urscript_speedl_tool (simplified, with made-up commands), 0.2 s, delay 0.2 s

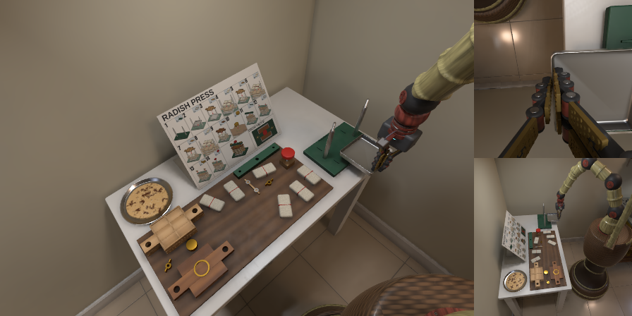R 414 722 514, -1 100 0, -61 0 80, 2. Camera 801, -6 78 62, 100 8 0

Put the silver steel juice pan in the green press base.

speedl(in_tool([0.002, 0.142, 0.001, 0.00, 0.00, 0.00]), a=5)
rq_move(255)
